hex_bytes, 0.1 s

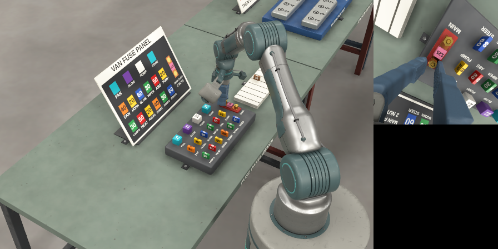R 146 1276 1551, -1 100 1, -27 0 -96, 20. Base. Camera 1346, 0 67 74, 100 0 0

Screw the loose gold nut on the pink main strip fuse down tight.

8008008008018007E7DD3800800800
